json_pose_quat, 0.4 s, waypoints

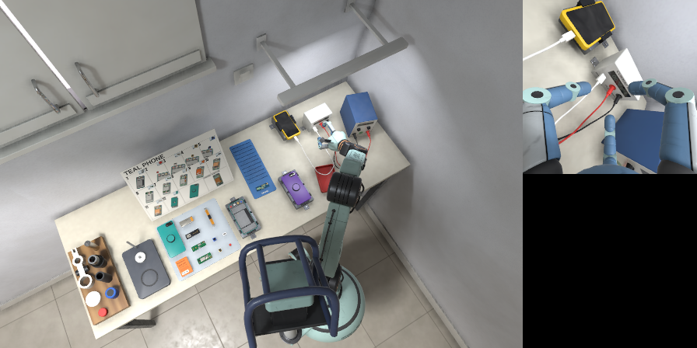R 447 -462 116, 81 -16 -57, 10 -91 40, 62, tips 0 -38 140, 33 19 139, -36 21 140. Base. Camera -10 294 1596, 29 -24 -92, -61 -79 1
{"arm": {"position": [0.447, -0.462, 0.116], "rotation": [0.160, 0.874, 0.136, 0.438], "gripper": 0.062, "thumb": [0.000, -0.038, 0.140], "index": [0.033, 0.019, 0.139], "middle": [-0.036, 0.021, 0.140]}, "base": [0.000, 0.000, 0.000]}

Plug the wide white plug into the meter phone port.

{"arm": {"position": [0.424, -0.459, 0.166], "rotation": [0.141, 0.895, 0.170, 0.388], "gripper": 0.061, "middle": [-0.033, 0.019, 0.140]}}
